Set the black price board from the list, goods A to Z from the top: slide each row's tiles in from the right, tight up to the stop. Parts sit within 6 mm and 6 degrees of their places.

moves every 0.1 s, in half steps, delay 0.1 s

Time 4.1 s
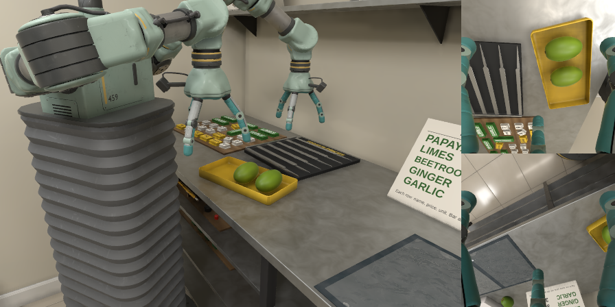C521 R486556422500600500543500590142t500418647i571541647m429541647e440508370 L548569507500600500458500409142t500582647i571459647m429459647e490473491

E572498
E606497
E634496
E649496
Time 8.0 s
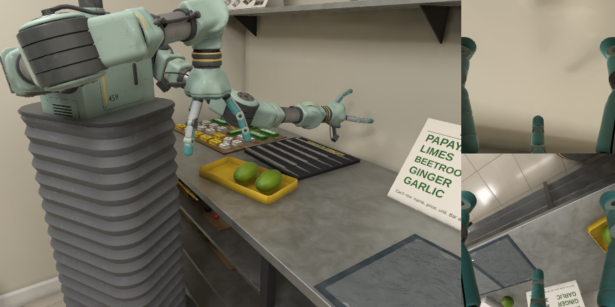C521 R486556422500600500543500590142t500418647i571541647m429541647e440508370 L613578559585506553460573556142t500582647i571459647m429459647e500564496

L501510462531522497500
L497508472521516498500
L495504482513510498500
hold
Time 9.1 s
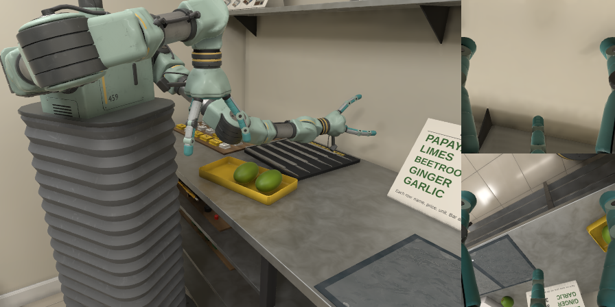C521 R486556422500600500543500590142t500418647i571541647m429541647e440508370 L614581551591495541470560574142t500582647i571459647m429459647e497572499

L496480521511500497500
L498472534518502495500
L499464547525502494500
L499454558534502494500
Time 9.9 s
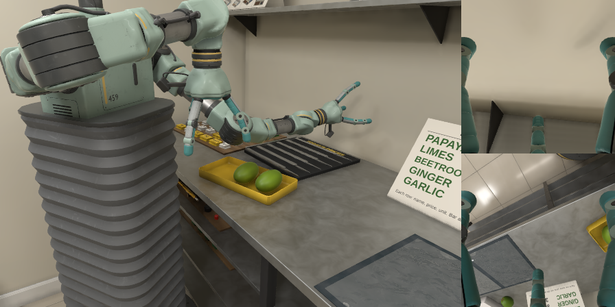C521 R486557422500600500543500590142t500418647i571541647m429541647e440508370 L615567567591475533475530592142t500582647i571459647m429459647e500578513

L490422562573508493500
L488422555582510493500e504522616
L485426544588512496500e500516620
L482434530593516499500e496512627
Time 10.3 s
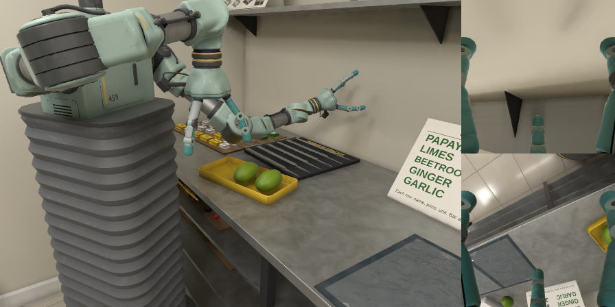C521 R486556422500600500543500590142t500418647i571541647m429541647e440508370 L614555576591462516479491597142t500582647i571459647m429459647e500582527

L478448517599518501500e488508636
L475464506603522503500e482500642
L472484498608524507500e478490646
L467506493609528511500e472478646
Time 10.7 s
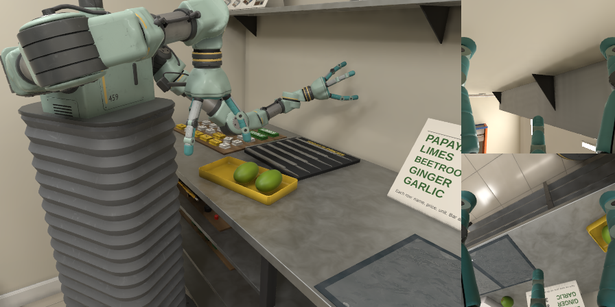C521 R486556422500600500543500590142t500418647i571541647m429541647e440508370 L610547578591466478491431571142t500582647i571459647m429459647e497584557

L460530492612530517500e468468645
L450550496611534521500e465454642
L441570507611538527500e464442638
L430586521608540532500e464428632
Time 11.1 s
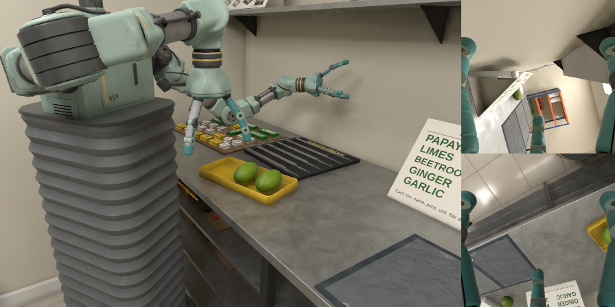C521 R486556422500600500543500590142t500418647i571541647m429541647e440508370 L603557576586502449509401512142t500582647i571459647m429459647e490578582

L419598538605542538500e464416624
L406600557600542544500e463406612
L394596575595542551500e466398598
L381586594590540554500e472392587
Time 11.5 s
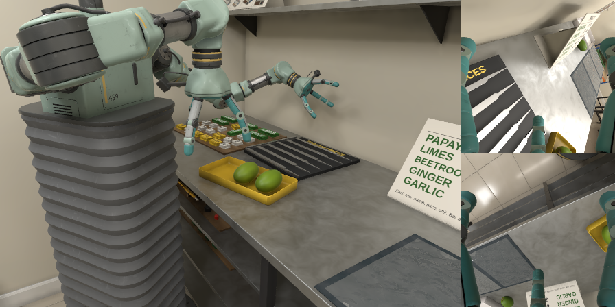C521 R486556422500600500543500590142t500418647i571541647m429541647e440508370 L587576585565555447527419449142t500582647i571459647m429459647e482563603

L373570608586538558500e474386573
L366550618579534560500e477384561
L363528624573530563500e485380547
L363508624566526564500e489380534
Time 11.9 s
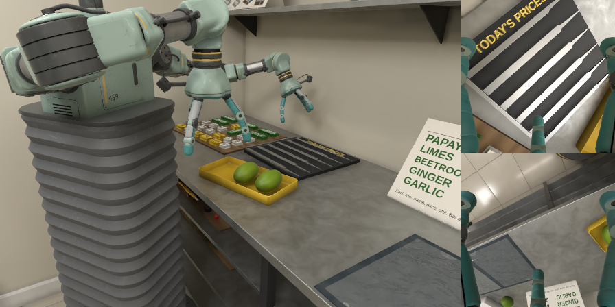C521 R486556422500600500543500590142t500418647i571541647m429541647e440508370 L564588606529592474533465412142t500582647i571459647m429459647e477543615

L365486619559520563500e493384524
L369466615553516560500e495394514
L374450604549510556500e497400506
L384438594546508553500e497408500
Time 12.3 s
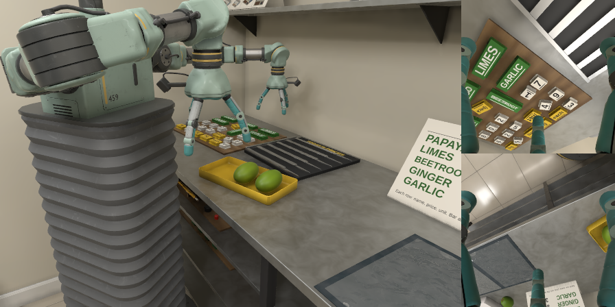C521 R486556422500600500543500590142t500418647i571541647m429541647e440508370 L542585627492599506527508404142t500582647i571459647m429459647e476524618

L392432579542504549500e499416496
L405428566535500545500e503422489
L417426554529498539500e505430486
L430430543526498534500e507440484
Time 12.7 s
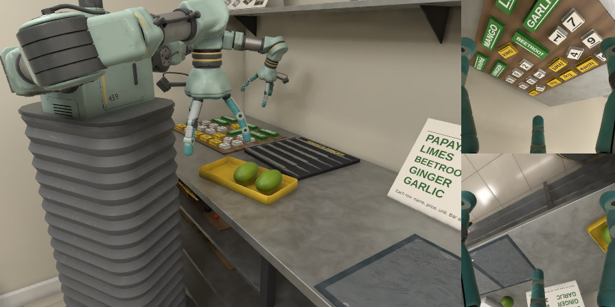C521 R486556422500600500543500590142t500418647i571541647m429541647e440508370 L525573642465589528520536409142t500582647i571459647m429459647e475509617

L442438533523498528500e507452484
L454446525517496522500e510460484
L465456519514496517500e511470486
L472466512510496513500e508480489
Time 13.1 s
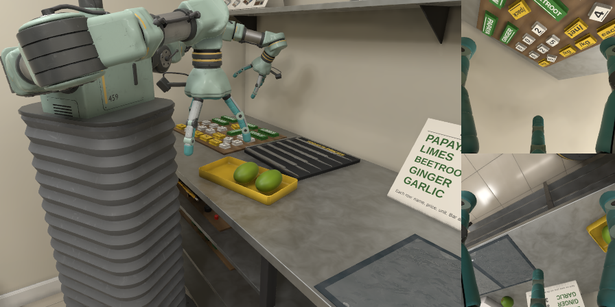C521 R486556422500600500543500590142t500418647i571541647m429541647e440508370 L516563647452579537515549414142t500582647i571459647m429459647e476501615

L483478506
hold
L494494500501500501500
hold
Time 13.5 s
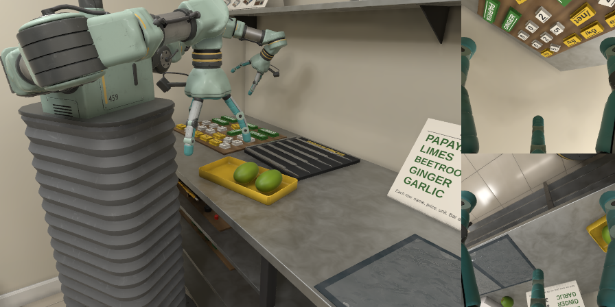C521 R486556422500600500543500590142t500418647i571541647m429541647e440508370 L515561648449577539514552416142t500582647i571459647m429459647e476499614

hold
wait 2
L493496499
L491494497
L490494496
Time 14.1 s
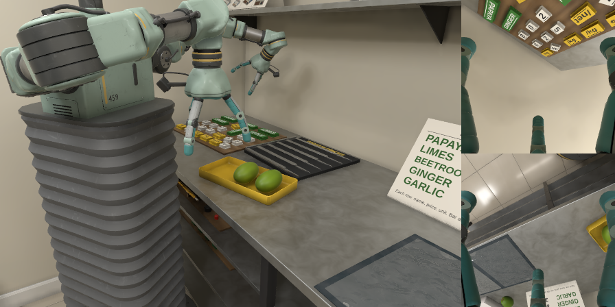C521 R486556422500600500543500590142t500418647i571541647m429541647e440508370 L514561648449576539514552416142t500582647i571459647m429459647e476499614

L491494497
hold
hold
L487506504497496492500t500496500i496502500m504502500
L480516512491492483500t500488500i489506500m510506500
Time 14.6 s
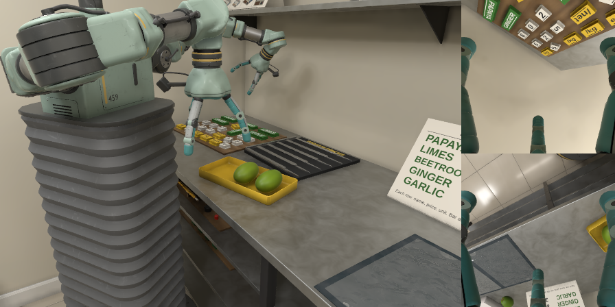C521 R486556422500600500543500590142t500418647i571541647m429541647e440508370 L514560648449576539514552416142t500582647i571459647m429459647e475499614

L472530520485486472500t500488500i490506500m510506500e454518533
L468538524483482466500t500490500i491505500m509505500e444510532
L465546527481478462500t500494500i491505500m509505500e438502529
L462548527480478461500t500495500i490506500m510506500
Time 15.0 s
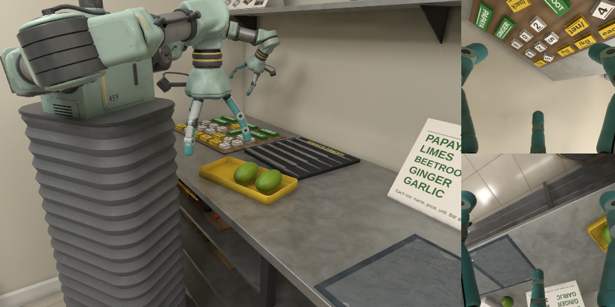C521 R486556422500600500543500590142t500418647i571541647m429541647e440508370 L510566651459587529529542414120t500568647i559466647m441466647e465500620

L464550529480478461500t500495500i491506500m509505500
L462552527478478459500t500494500i491506500m510506500
L462552530478476459500t500493500i490506500m510506500
L462552530480476458500t500492500i490505500m510506500
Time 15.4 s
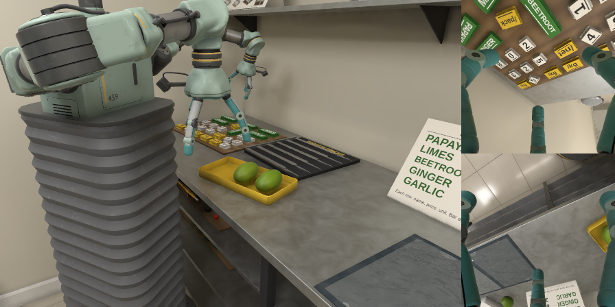C521 R486556422500600500543500590142t500418647i571541647m429541647e440508370 L505576656479597513548522415097t500561647i547473647m453473647e451502625

L466544526482480463500t500491500i490505500m510506500
L473534519485486472500t500491500i491505500m509505500
L483518509491492483500t500492500i495503500m505503500
Lt500491500i497502500m503502500
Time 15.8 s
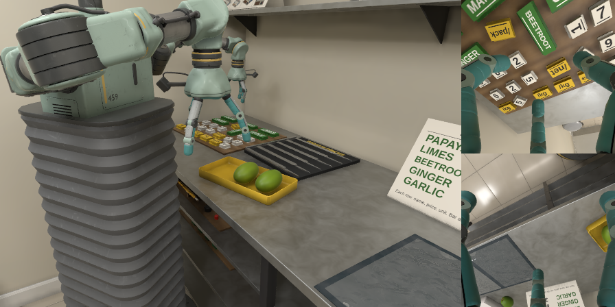C521 R486556423500600500543500590142t500418647i571541647m429541647e440508370 L501584660499600500560501420073t500550647i536479647m464479647e440506628

Lt500498499i496503499m504502499
Lt500487497i482510494m518510494
L497496500t500495500i499500500m500500499
Lt500496501i504497501m496498501
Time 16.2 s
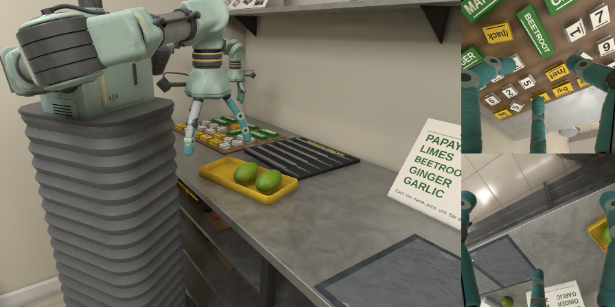C521 R486557422500600500543500590142t500418647i571541647m429541647e440508370 L501585660500600500561500421050t500540645i526485644m474485644e440507628

R497502500 L496504501e504514501
R497516500e503518503 L496516499e504526501
R497534500e503538503 L497534497e504542501
R496552499e503554503 L497550497i501500500e506554500
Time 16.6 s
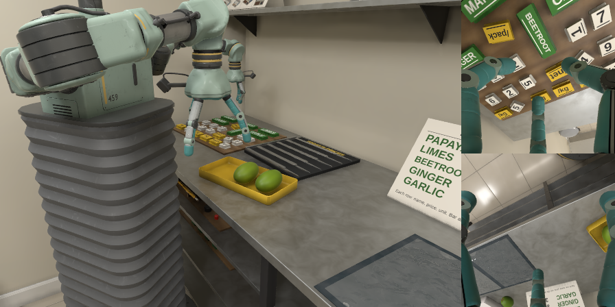C521 R486558422500600500543500590142t500418647i571541647m429541647e440511370 L500587660500600500561500421061t500539647i533481646m467481646e440510628

R496564499e503564500 L499562499e506562500
R497564497e503562500 L499562499e507560501
R496550499e503550503 L499548499e506550500
R499544499e503546503 L496542499e506548500
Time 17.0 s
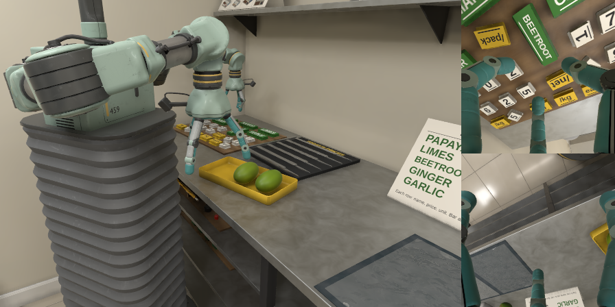C521 R486570422500600500543500590142t500418647i571541647m429541647e440522369 L501598660500600500561500421061t500539647i534481646m467481647e440520628

R496544499e503548503 L496544499e504552499
R496552499e503556503 L496552499e506558500
R497550500e503554503 L499550499e506558500
R499546499e503550503 L499546499e504554499
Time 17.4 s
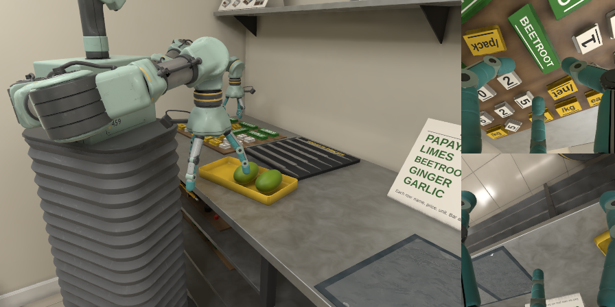C521 R486578422500600500543500590142t500418647i571541647m429541647e440531369 L500607660500600500561500421061t500539647i534481646m467481647e440529628

R499534499e503542503 L499534499e503546500
R496518499e503524503 Le503530500
hold
hold
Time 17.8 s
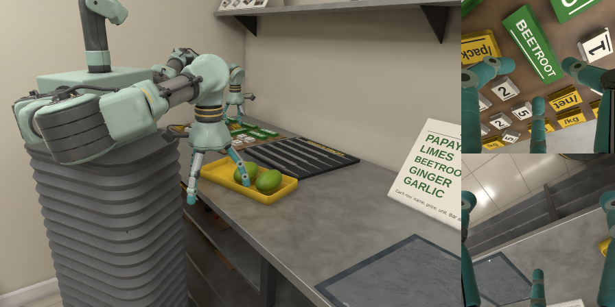C521 R486584422500600500543500590142t500418647i571541647m429541647e440536370 L501613660500600500561500421061t500539647i534481646m467481647e440535628

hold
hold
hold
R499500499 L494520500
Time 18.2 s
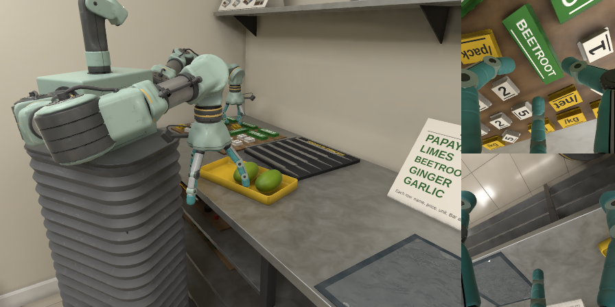C521 R486584422500600500543500590142t500418647i571541647m429541647e440536370 L501613660500600500561500421061t500539647i534481646m467481647e440535628

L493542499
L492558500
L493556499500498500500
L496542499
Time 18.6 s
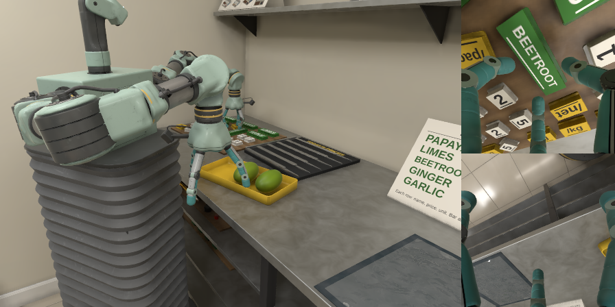C521 R486584422500600500543500590142t500418647i571541647m429541647e440536370 L500620660500600500561500421061t500539647i534481646m467481647e440537629

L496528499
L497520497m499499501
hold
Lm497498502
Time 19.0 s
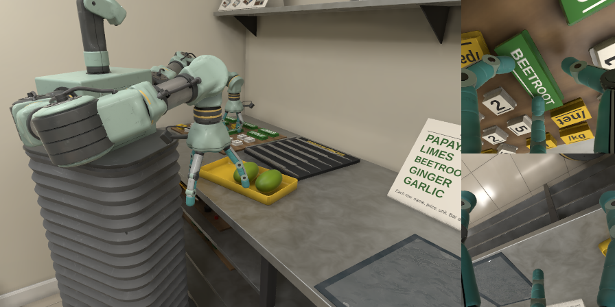C521 R485584422500600500543500590142t500418647i571541647m429541647e440536370 L499623660500600501562501422061t500539647i535481646m468482645e441539629

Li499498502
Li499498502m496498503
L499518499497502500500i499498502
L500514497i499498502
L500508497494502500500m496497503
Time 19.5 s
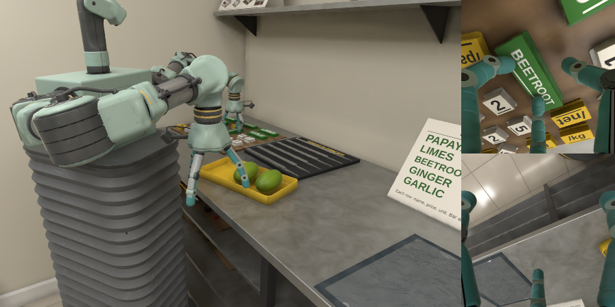C521 R486584422500600500543500590142t500418647i571541647m429541647e440536370 L499622660500600501562501421061t500539647i534481646m468481645e442539629

L500488497i499498502m495497503
L499468499
L499456499
L497454497i500501499m501501499
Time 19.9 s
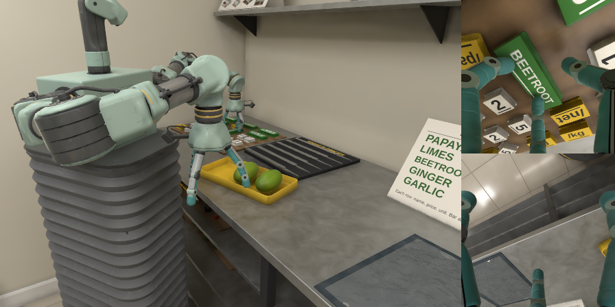C521 R486584423500600500543500590142t500418647i571541647m429541647e440536370 L500620660499600499561500421064t500539647i533479648m464479648e441537628

L496468496m502502499
L496482496m503502499
hold
Lm501500499
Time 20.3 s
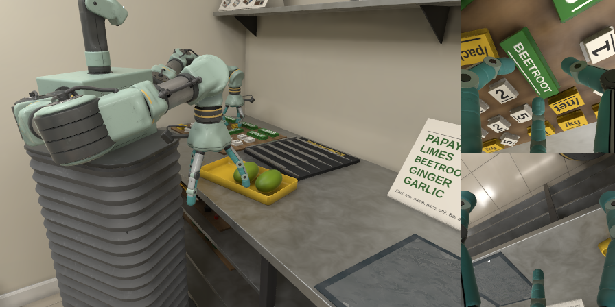C521 R486584422500600500543500590142t500418647i571541647m429541647e440536370 L500615660500600499561499421062t500539647i533480647m466480647e440535628

hold
hold
hold
L499496499
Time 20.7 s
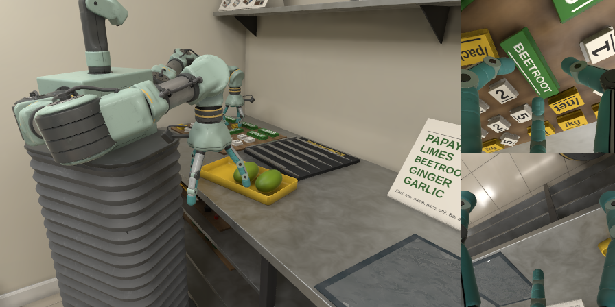C521 R486584422500600500543500590142t500418647i571541647m429541647e440536370 L500615660500600499561499421062t500539647i533480647m466480646e440535628

hold
L500498500
R497498500
hold
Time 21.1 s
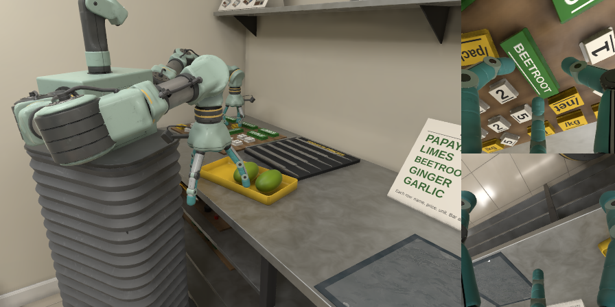C521 R486584422500600500543500590142t500418647i571541647m429541647e440536370 L500615660500600499561499421062t500539647i533480647m466480646e441535628

hold
L487480499501502499500e486498500
L473468499
L458472501501504499500
L448490502501504499500
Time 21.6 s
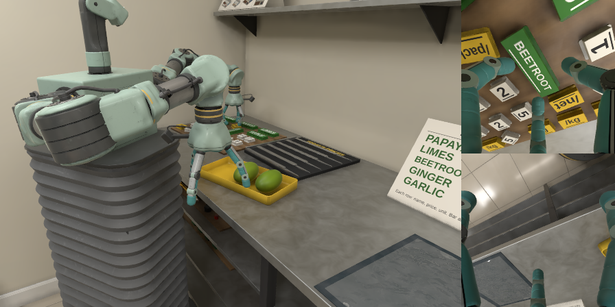C521 R486584422500600500543500590142t500418647i571541647m429541647e440536370 L498612660500600500561499420062t500539647i533480647m466480646e436534628

L460502501
L477504500500502500500
hold
hold
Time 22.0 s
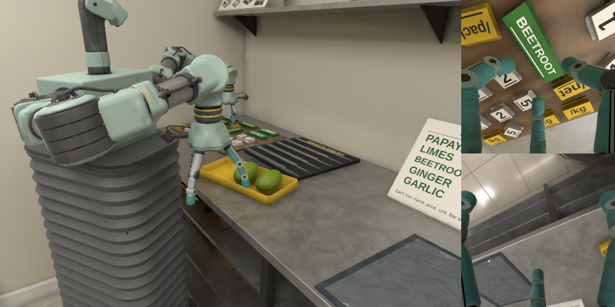C521 R486584422500600500543500590142t500418647i571541647m429541647e440536370 L492613660501600500559499419062t500539647i533480647m466480646e432533628

hold
L499518499
L497538500501498501500
L497556500
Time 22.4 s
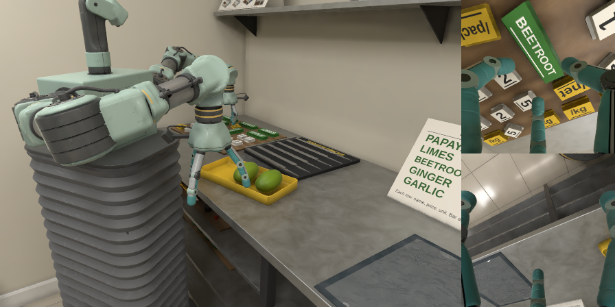C521 R486584422500600500543500590142t500418647i571541647m429541647e440536370 L492614660500600500559500419062t500539647i533480647m466480646e433534629

L497554500
L499542499
L499528499
hold
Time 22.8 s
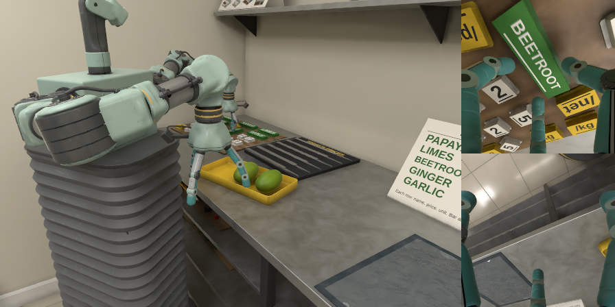C521 R486584423500600500543500590142t500418647i571541647m429541647e440536370 L492624661499600500560500420062t500539647i533480647m466480646e435538629

L496502499
hold
hold
hold
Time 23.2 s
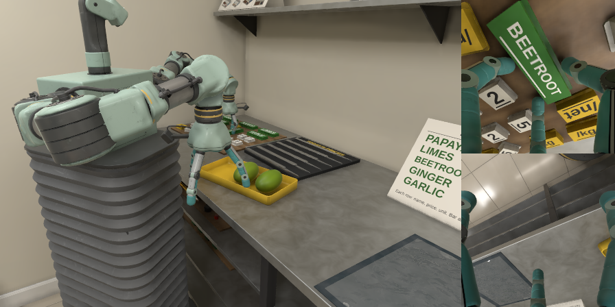C521 R486584422500600500543500590142t500418647i571541647m429541647e440536370 L492625660500600500560501420062t500539647i533480647m466480646e435538629

Lt500495500i496503500m503502500
Lt500488500i490506500m510506500
Lt500494500i496503500m505503500
Lt500496499i495503499m505503499
Lt500493497i492506496m508505497
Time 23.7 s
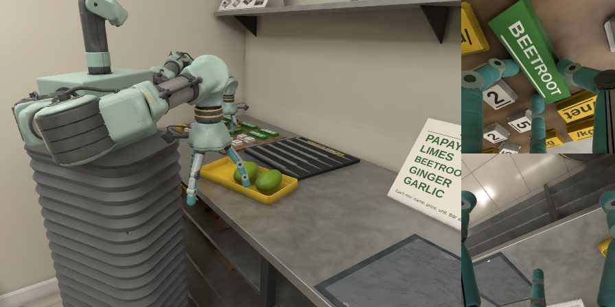C521 R486584422500600500543500590142t500418647i571541647m429541647e440536370 L492625660500600500560501420050t500533648i528482647m472483647e435538629

Lt500490496i489508495m511507496
L499496499
L499482499t500488496i491508497m508507497
L499464499500498500500i494507498m506507498e494496500
